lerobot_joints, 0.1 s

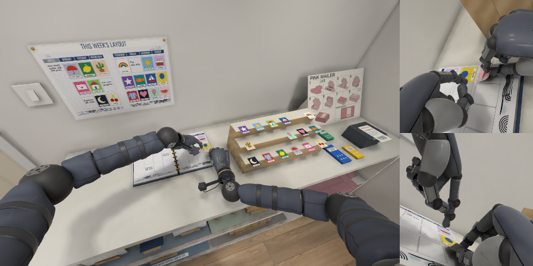R joints 38 40 -79 99 -49 -60 114, 602 -138 33, 76 11 -64, 65 -6 76, 0, tips 15 42 123, 16 53 125, 6 45 63, -10 43 56, -22 42 51. L joints 69 17 -86 80 53 -49 29, 600 -47 48, 3 -2 -100, -75 67 -3, 0, tips 33 -78 95, 29 -110 121, 6 -41 64, -10 -37 59, -22 -38 54. Torso joints 667. Base. Head -9 42. Camera 133 -13 606, 73 -11 -67, -15 -99 0
{"right_j1.pos": 37.8, "right_j2.pos": 39.6, "right_j3.pos": -79.4, "right_j4.pos": 99.0, "right_j5.pos": -49.5, "right_j6.pos": -59.6, "right_j7.pos": 113.7, "right_grip.pos": 0, "right_thumb_x.pos": 15.4, "right_thumb_y.pos": 42.2, "right_thumb_z.pos": 123.2, "right_index_x.pos": 16.5, "right_index_y.pos": 52.9, "right_index_z.pos": 124.9, "right_middle_x.pos": 6.5, "right_middle_y.pos": 45.0, "right_middle_z.pos": 62.8, "right_ring_x.pos": -10.0, "right_ring_y.pos": 43.0, "right_ring_z.pos": 56.0, "right_little_x.pos": -21.8, "right_little_y.pos": 41.6, "right_little_z.pos": 51.3, "left_j1.pos": 69.2, "left_j2.pos": 17.2, "left_j3.pos": -85.7, "left_j4.pos": 80.2, "left_j5.pos": 53.0, "left_j6.pos": -49.2, "left_j7.pos": 28.6, "left_grip.pos": 0, "left_thumb_x.pos": 32.5, "left_thumb_y.pos": -77.5, "left_thumb_z.pos": 94.8, "left_index_x.pos": 28.7, "left_index_y.pos": -110.2, "left_index_z.pos": 121.1, "left_middle_x.pos": 5.7, "left_middle_y.pos": -40.6, "left_middle_z.pos": 64.0, "left_ring_x.pos": -9.7, "left_ring_y.pos": -37.3, "left_ring_z.pos": 58.7, "left_little_x.pos": -22.2, "left_little_y.pos": -38.0, "left_little_z.pos": 54.3, "t1.pos": 667.5, "forward.pos": 0.0, "left.pos": 0.0, "turn_left.pos": 0.0, "pan.pos": -8.9, "tilt.pos": 42.1}

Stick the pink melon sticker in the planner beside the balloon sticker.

{"right_j1.pos": 37.8, "right_j2.pos": 39.6, "right_j3.pos": -79.4, "right_j4.pos": 99.0, "right_j5.pos": -49.5, "right_j6.pos": -59.6, "right_j7.pos": 113.7, "right_grip.pos": 0, "right_thumb_x.pos": 16.3, "right_thumb_y.pos": 50.3, "right_thumb_z.pos": 120.3, "right_index_x.pos": 17.9, "right_index_y.pos": 43.8, "right_index_z.pos": 121.5, "right_middle_x.pos": 6.4, "right_middle_y.pos": 45.1, "right_middle_z.pos": 63.2, "right_ring_x.pos": -10.1, "right_ring_y.pos": 43.3, "right_ring_z.pos": 55.7, "right_little_x.pos": -21.4, "right_little_y.pos": 41.6, "right_little_z.pos": 51.4, "left_j1.pos": 68.7, "left_j2.pos": 15.3, "left_j3.pos": -85.8, "left_j4.pos": 78.9, "left_j5.pos": 52.0, "left_j6.pos": -49.3, "left_j7.pos": 29.5, "left_grip.pos": 0, "left_thumb_x.pos": 32.5, "left_thumb_y.pos": -77.7, "left_thumb_z.pos": 94.7, "left_index_x.pos": 28.6, "left_index_y.pos": -110.2, "left_index_z.pos": 121.1, "left_middle_x.pos": 5.7, "left_middle_y.pos": -40.6, "left_middle_z.pos": 63.9, "left_ring_x.pos": -9.7, "left_ring_y.pos": -37.3, "left_ring_z.pos": 58.6, "left_little_x.pos": -21.9, "left_little_y.pos": -37.5, "left_little_z.pos": 54.8, "t1.pos": 667.5, "forward.pos": 0.1, "left.pos": 0.0, "turn_left.pos": 0.0, "pan.pos": -8.9, "tilt.pos": 42.1}
